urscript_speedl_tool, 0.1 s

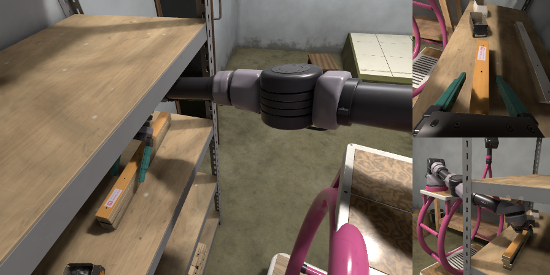R -251 505 381, -23 65 -72, -96 -5 27, 72. Camera 560, -5 70 71, 100 7 0

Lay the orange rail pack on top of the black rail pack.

speedl(in_tool([0.122, -0.052, 0.004, -0.02, 0.48, 0.02]), a=5)
rq_move(26)
